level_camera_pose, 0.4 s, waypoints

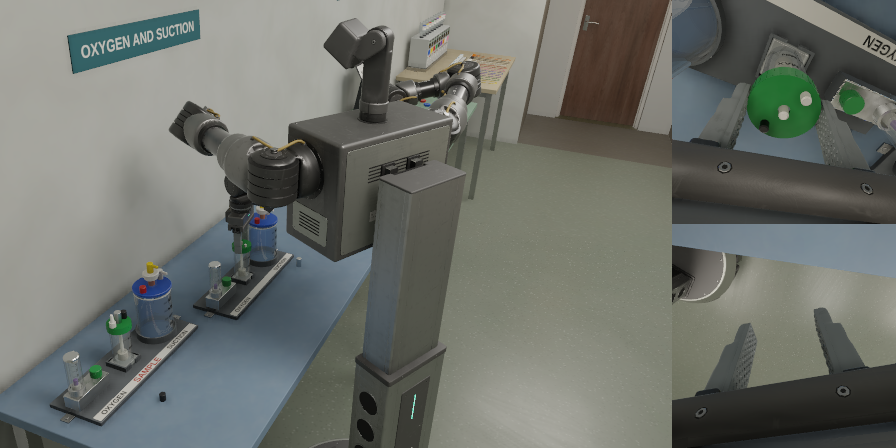R 196 768 1788, 0 100 0, 0 0 100, 52. L -241 915 1607, 0 100 0, -18 0 -98, 58. Base. Camera 1052, 3 46 89, 100 -6 0
R549692697500600500500500600052 L440729652500600500482500402058 B500500500

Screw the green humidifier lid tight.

L440729652500600500482500402068 B500500501
